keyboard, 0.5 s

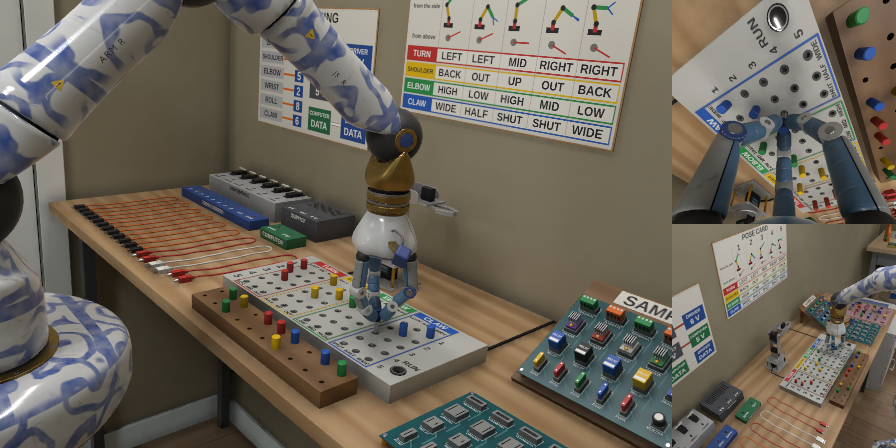R 85 377 819, 0 100 0, -93 0 35, 7, tips 0 -11 146, 9 5 146, -12 7 146. Base. Camera 415, 2 29 96, 100 -7 0

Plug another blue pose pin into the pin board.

> f13 x7
